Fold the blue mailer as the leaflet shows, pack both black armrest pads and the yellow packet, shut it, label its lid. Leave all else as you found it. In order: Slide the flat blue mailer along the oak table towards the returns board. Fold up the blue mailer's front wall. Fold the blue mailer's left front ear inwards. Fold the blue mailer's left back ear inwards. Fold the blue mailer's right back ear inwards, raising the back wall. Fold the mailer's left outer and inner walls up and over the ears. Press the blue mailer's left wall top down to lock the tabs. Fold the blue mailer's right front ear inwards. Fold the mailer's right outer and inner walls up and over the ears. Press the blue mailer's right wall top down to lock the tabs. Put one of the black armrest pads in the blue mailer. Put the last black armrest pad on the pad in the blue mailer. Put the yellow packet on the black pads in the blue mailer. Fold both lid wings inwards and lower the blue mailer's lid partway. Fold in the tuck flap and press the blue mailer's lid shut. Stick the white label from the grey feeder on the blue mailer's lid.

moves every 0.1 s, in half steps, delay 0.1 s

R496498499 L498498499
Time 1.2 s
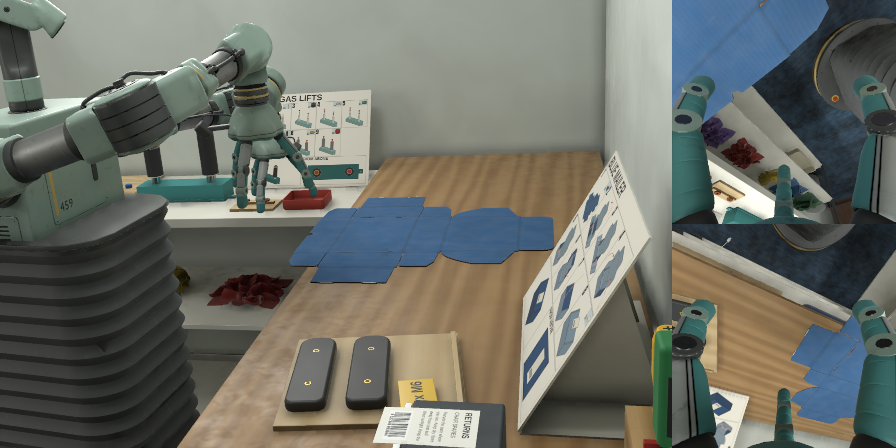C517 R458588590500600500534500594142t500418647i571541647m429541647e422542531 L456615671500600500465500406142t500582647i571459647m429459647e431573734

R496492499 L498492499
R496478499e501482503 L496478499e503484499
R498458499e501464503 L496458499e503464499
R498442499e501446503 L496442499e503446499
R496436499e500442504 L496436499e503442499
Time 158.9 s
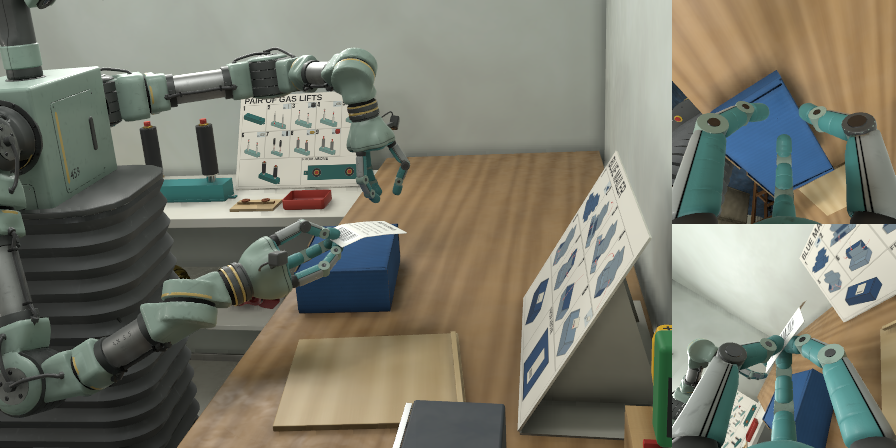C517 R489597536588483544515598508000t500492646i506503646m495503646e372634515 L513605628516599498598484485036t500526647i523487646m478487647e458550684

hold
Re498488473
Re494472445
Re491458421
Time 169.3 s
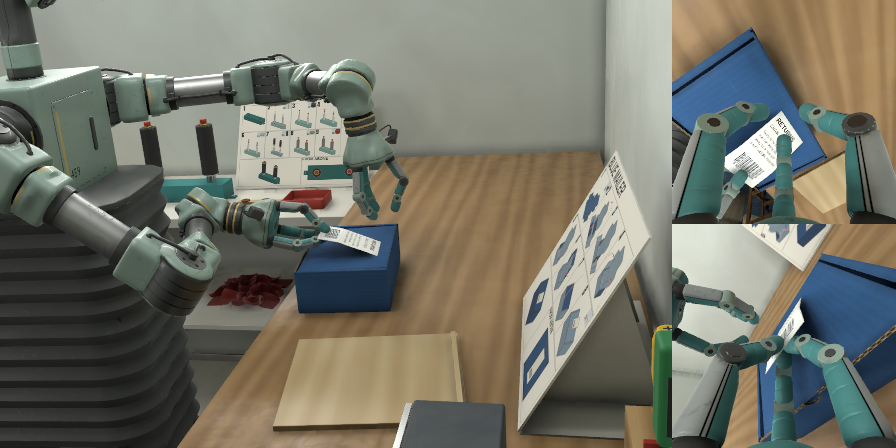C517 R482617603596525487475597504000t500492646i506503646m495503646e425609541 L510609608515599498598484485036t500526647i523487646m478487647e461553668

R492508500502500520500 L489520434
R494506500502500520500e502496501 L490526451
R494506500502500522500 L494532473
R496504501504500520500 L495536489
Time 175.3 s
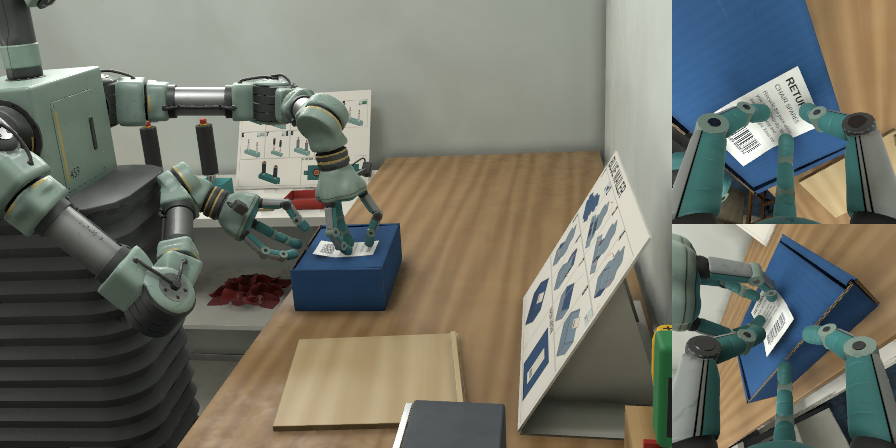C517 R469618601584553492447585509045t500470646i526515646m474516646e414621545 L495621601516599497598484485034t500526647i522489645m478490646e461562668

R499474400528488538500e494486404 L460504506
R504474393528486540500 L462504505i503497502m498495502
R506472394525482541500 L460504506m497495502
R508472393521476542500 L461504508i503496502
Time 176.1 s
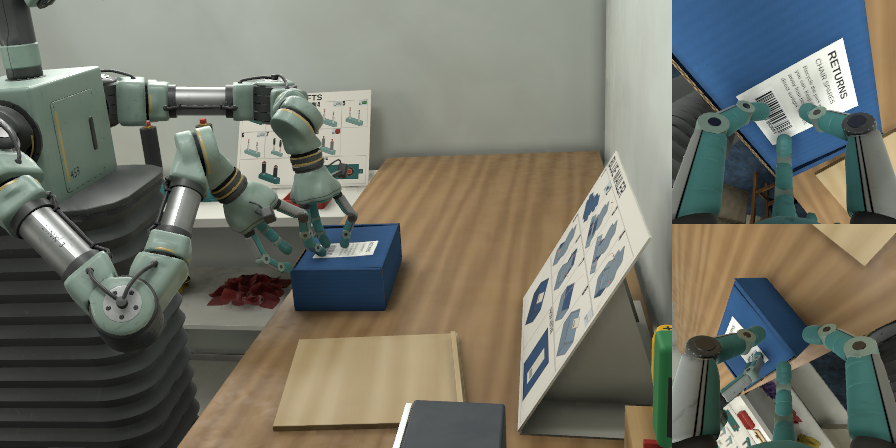C517 R470611568551583523414550508045t500470646i526516646m474515646e413609511 L485621602516599497598484485036t500526647i523488647m478487647e460562672

R516472399507460538500e501432433
R515474404506462536500e505432446 L492502502i502495501
R509480433505472525500 L494484502
R504490465 L501468502
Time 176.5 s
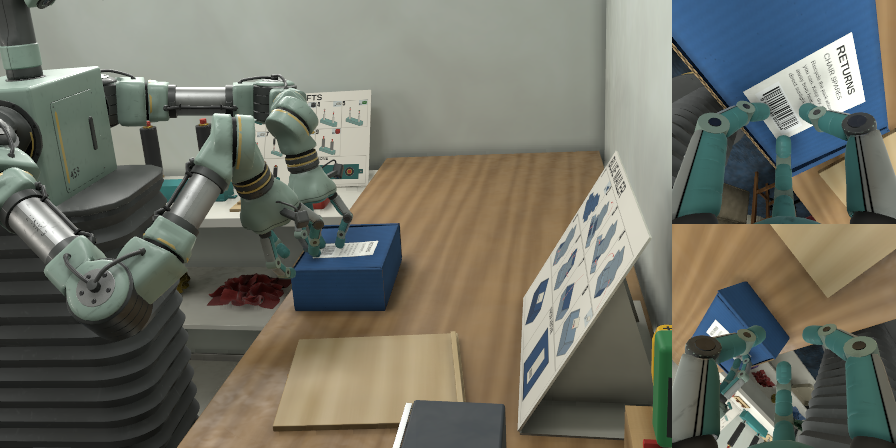C517 R473607549522590536405529487045t500470646i526516646m474515646e412595496 L483621602516599498598484485039t500526647i523485647m476485647e460562673

L527462498i501498501m499499501
L557470494i499502500m502503500
L582484488i499503499m502504499
L596494486i499503499m502503499
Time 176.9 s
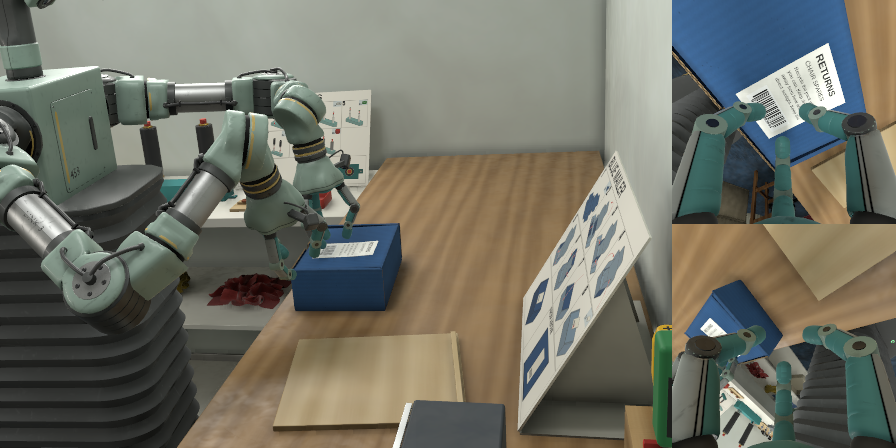C517 R473607548520591537405527485045t500470646i526516646m474515646e413594496 L490616601515599498598485485039t500526647i524485647m476485647e461559670

L598498486i499502499
L592500487
L564510491
L534522496
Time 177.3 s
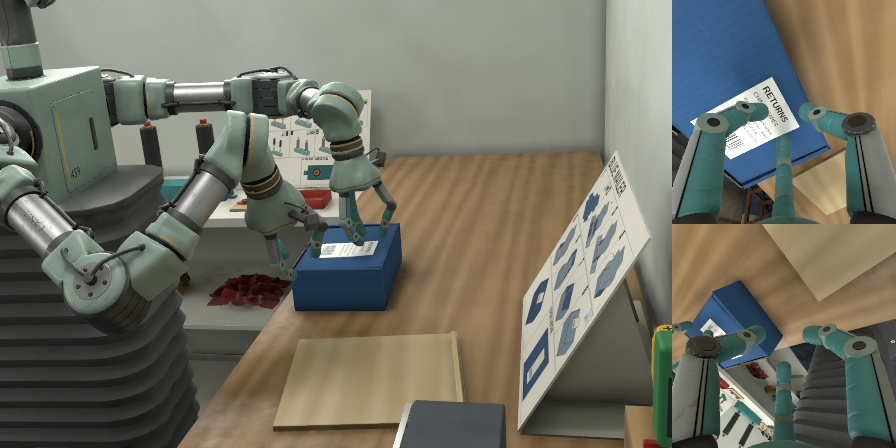C517 R473607548520591537405527485045t500470646i526516646m474515646e413594496 L505617599515599498598485485037t500526647i523486647m477486647e461557663

L511528501
R497496503 L501524502
L499514502
hold
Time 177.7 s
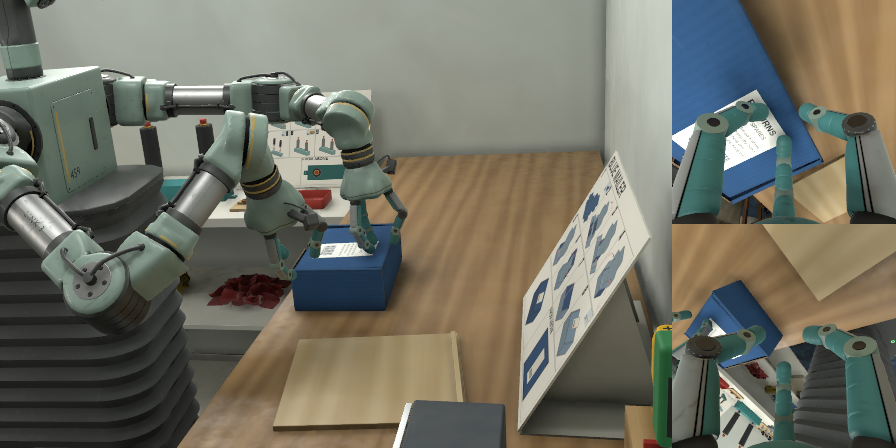C517 R473607548520591537405527485045t500470646i526516646m474515646e413594496 L508620598515599498598484485037t500526647i523487646m477487646e461560660

L499502502
L499492502
L499468502
L498442507
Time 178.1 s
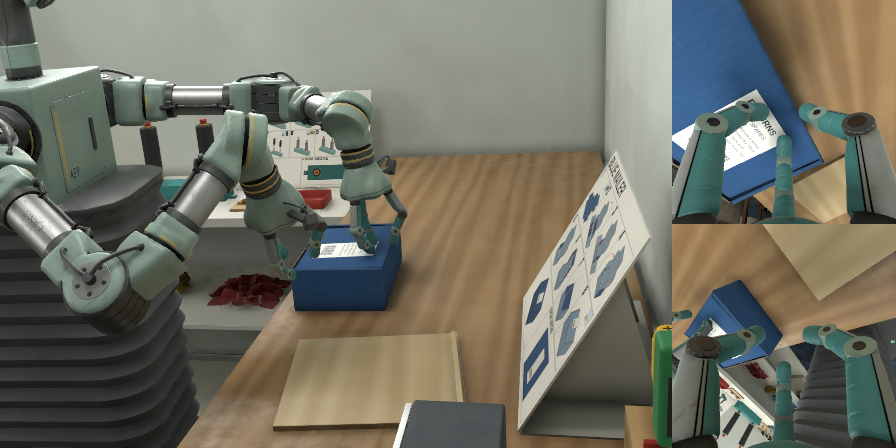C517 R473607548520591537405527485045t500470646i526516646m474515646e413594496 L508620598515599498598485485037t500526647i523487646m477487647e461559660

L489430533
L479438563
L471456598
L466470618
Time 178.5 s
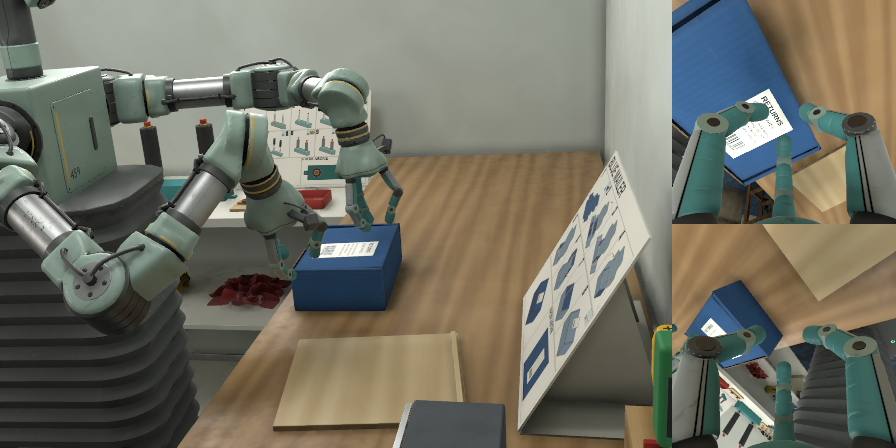C517 R473607548520591537405527485045t500470646i526516646m474515646e413594496 L506609606516599498598484485037t500526647i523487646m477487647e461553669

L464476632e476498624
L462478632
L460478633
L460478633
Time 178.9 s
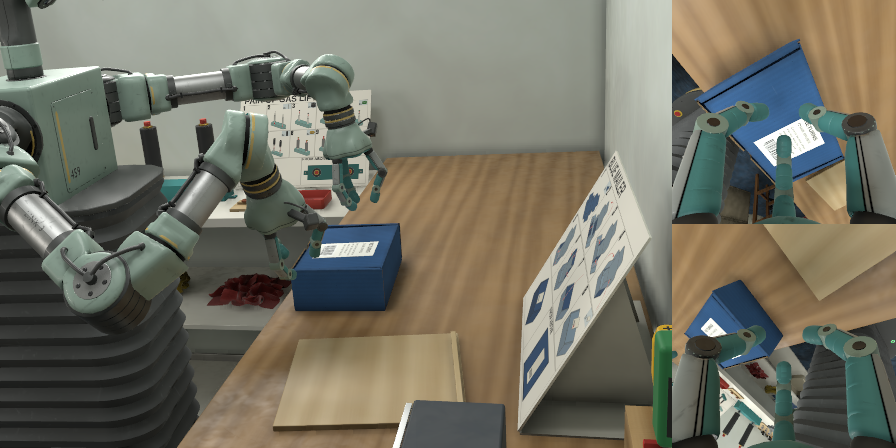C517 R473607549520591537405527485045t500470646i526516646m474515646e413594496 L500606629516599497598484485037t500526647i523487646m477487647e455552692

L460478633
L464480625
L474484587
L486490544
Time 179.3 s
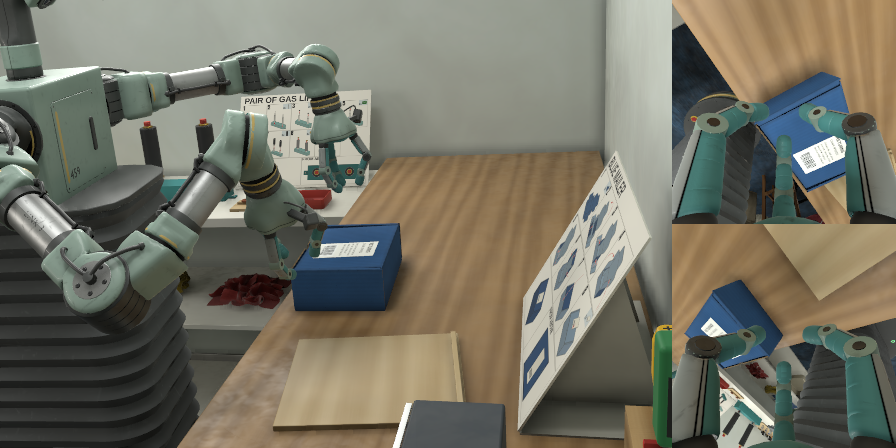C517 R473607549520591537405527485045t500470646i526516646m474515646e413594496 L494603650516599497598484485037t500526647i523487646m477487647e446550710

L495496510
hold
hold
hold
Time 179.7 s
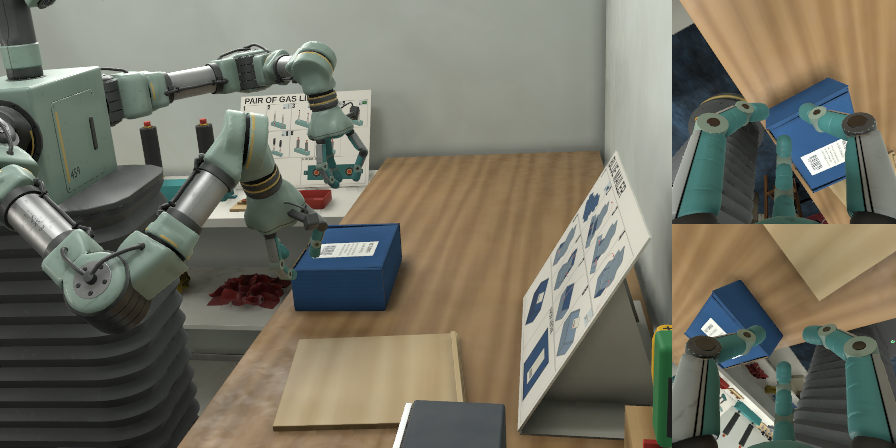C517 R473607548520591537405527485045t500470646i526516646m474515646e413594496 L494603651515599498598484485037t500526647i523487646m477487647e445550711

hold
hold
R496496501 L496496499
hold
hold
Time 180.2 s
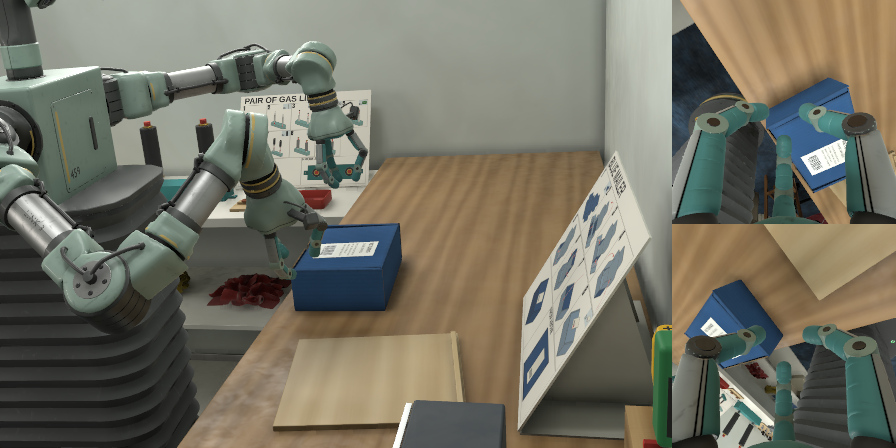C517 R473607549520591537405527485045t500470646i526516646m474515646e413594496 L493602651515599498598484485037t500526647i523487646m477487647e445550711

hold
hold
hold
hold
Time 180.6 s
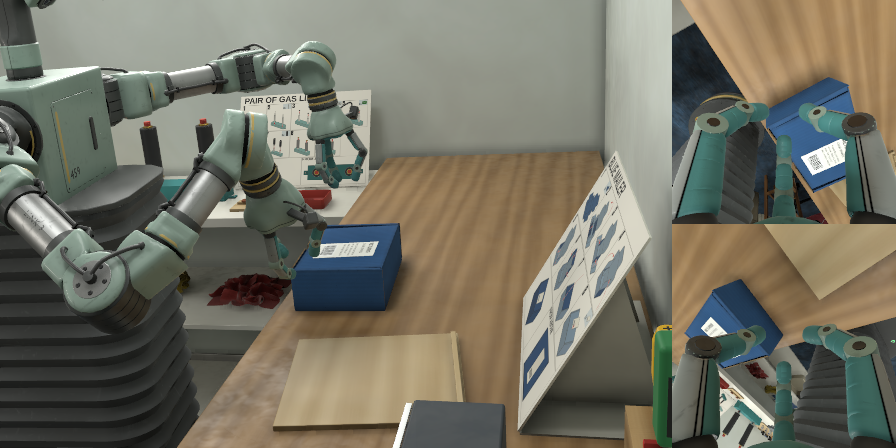C517 R473607549520591537405527485045t500470646i526516646m474515646e413594496 L493602651515599498598484485037t500526647i523487646m477487647e445550711

hold
hold
hold
hold
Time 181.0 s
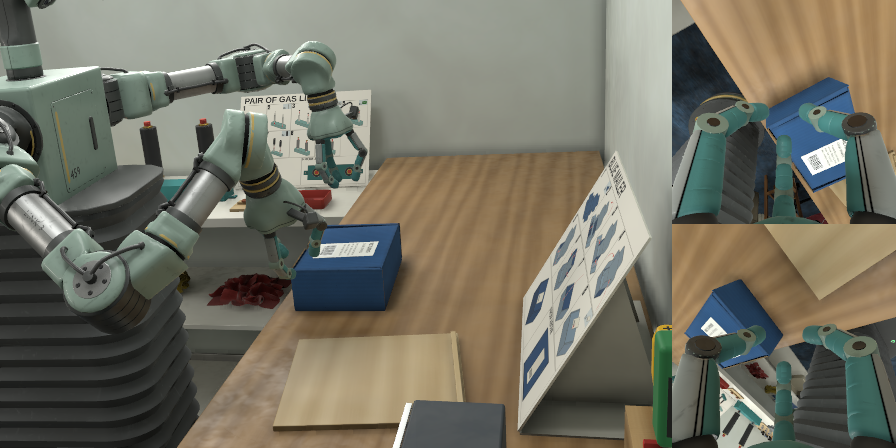C517 R473607549520591537405527485045t500470646i526516646m474515646e413594496 L493602651515599498598484485037t500526647i523487646m477487647e445550711

done
